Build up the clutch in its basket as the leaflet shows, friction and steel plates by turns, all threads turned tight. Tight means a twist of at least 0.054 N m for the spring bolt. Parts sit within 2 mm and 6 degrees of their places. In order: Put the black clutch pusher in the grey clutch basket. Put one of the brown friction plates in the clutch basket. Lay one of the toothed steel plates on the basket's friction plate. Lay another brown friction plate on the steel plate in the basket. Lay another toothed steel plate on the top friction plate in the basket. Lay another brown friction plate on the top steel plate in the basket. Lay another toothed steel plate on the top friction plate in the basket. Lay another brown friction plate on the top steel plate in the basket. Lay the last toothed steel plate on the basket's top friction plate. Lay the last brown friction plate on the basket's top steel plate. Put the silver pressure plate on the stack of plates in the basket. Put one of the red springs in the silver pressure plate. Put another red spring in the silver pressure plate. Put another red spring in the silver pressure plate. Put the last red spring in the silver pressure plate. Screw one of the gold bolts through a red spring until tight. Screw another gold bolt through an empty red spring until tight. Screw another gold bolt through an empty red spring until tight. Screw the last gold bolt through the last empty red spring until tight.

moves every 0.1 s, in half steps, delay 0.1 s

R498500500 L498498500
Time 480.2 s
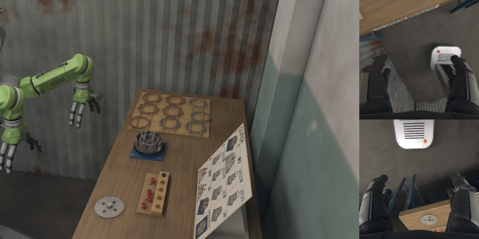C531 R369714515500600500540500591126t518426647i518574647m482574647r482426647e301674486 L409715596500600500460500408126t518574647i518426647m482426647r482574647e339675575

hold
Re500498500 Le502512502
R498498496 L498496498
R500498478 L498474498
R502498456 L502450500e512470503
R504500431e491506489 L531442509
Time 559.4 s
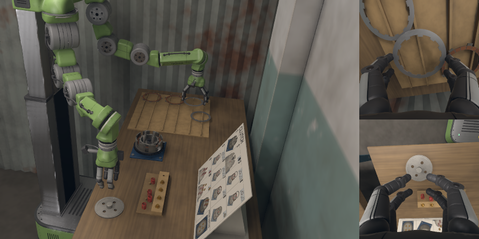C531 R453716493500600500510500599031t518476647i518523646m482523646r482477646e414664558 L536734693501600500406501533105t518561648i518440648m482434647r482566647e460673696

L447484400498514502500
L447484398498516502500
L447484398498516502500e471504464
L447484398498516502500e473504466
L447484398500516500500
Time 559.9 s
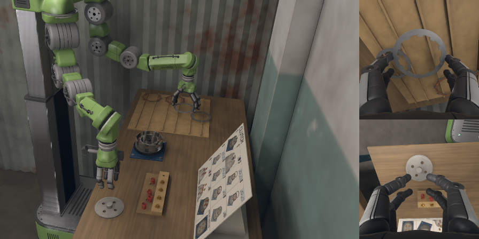C531 R453716492500600500510500599031t518476647i518523646m482523646r482477646e414664558 L523730665500600500411500546105t518561648i518440648m482434647r482566647e449675686

L447484398500516500500
L447484400498516502500
L447484400498516502500
L447484400498516502500
L447482400498516500500
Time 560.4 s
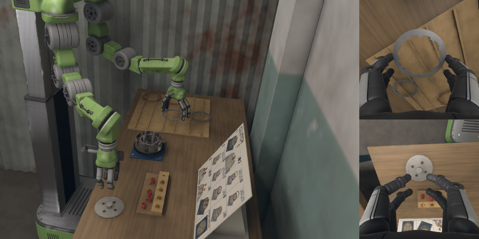C531 R453716492500600500510500599031t518476647i518523646m482523646r482477646e414664558 L509726638500600501419500558105t518561648i518440648m482434647r482566647e443674677

L447484400498514500500
L447484400498514500500
L447482400498516502500e498486450
L447482402498516502500e499484446
Re502498498 L447484402498516500500e497484446
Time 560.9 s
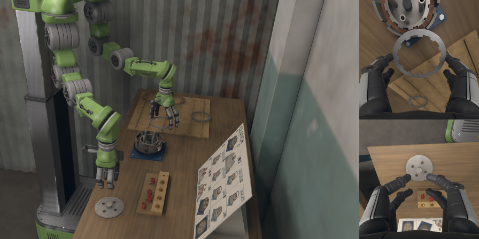C531 R453716492500600500510500599031t518476647i518523646m482523646r482477646e414664559 L496722610500600501428500569105t518561648i518440648m482434647r482566647e441669665

L452492410498514500500
L457504423498512500500
L472518450498508500500
L486530477
L494528495
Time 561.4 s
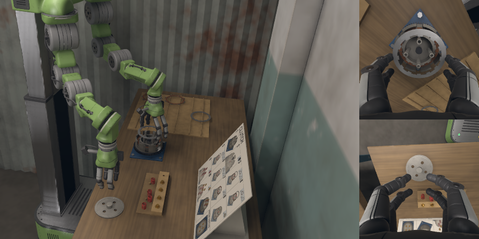C531 R453716492500600500510500599031t518476647i518523646m482523646r482477646e414664559 L486724590500600501435499576105t518561648i518440648m482434647r482566647e440666653

L498516502
L498508504
L498504504
hold
L498500502
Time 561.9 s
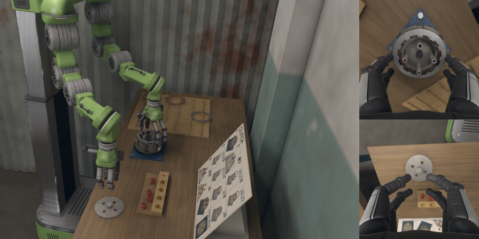C531 R453716492500600500510500599031t518476647i518523646m482523646r482477646e414664559 L486727590500600500435500576105t518561648i518440648m482434647r482566647e440668652

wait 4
L498498504
hold
hold
hold
L498498502502500498500
L498498502504500496500
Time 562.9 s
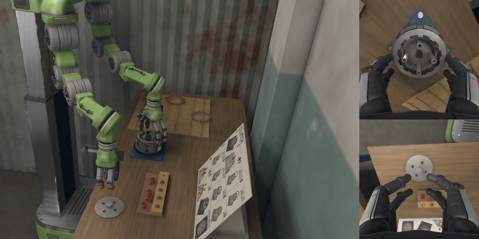C531 R453716492500600500510500599031t518476647i518523646m482523646r482477646e414664559 L486727590500600500435500576105t518561648i518440648m482434647r482566647e440668653

L498500502504500498500
L498504504
L498510504
L498514502
L498512502
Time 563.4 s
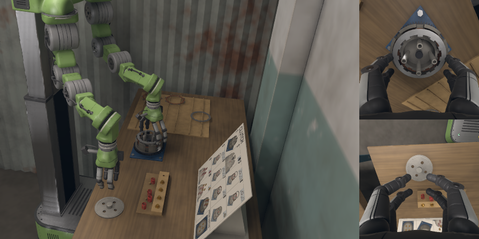C531 R453716492500600500510500599031t518476647i518523646m482523646r482477646e414664559 L486729590501600502435499576105t518561648i518440648m482434647r482566647e440669652

L496512502
L496510502
L498506502
hold
hold
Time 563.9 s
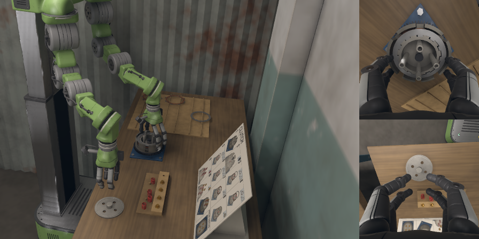C531 R453716492500600500510500599031t518476647i518523646m482523646r482477646e414664559 L486732590501600502435499576105t518561648i518440648m482434647r482566647e440670652

Lt500500501i500499501
Lt500498502i500500501
Lt500496502
Lt500497501i500499500
Lt500501500i500498500
